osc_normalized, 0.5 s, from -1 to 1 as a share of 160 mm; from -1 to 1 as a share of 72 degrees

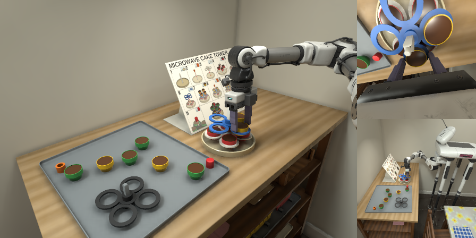R 582 13 99, -10 1 -99, -2 -100 0, 61. Base. Camera 179 615 482, 69 -56 -46, -65 -76 -4

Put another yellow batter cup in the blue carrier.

[0.156, 0.281, 0.415, -0.001, -0.037, 0.000, -0.20, 0.000, 0.000, 0.000]
